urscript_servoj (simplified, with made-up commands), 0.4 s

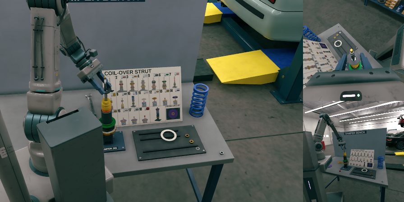R joints 42 20 5 127 -47 66 -32, 230 -309 334, -62 -34 -70, -48 88 0, 42. Torso joints 590. Base. Camera -647 177 1053, 60 -51 -62, -61 -79 6
servoj([0.7314, 0.3522, 0.0955, 2.2160, -0.8214, 1.1465, -0.5608])
rq_move(159)
set_torso([0.590])
set_base([0.000, 0.000, 0.0000])

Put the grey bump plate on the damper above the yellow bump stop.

servoj([0.7408, 0.4638, 0.1065, 2.2352, -0.8843, 1.0669, -0.4432])
rq_move(170)
set_base([0.000, 0.000, 0.0005])
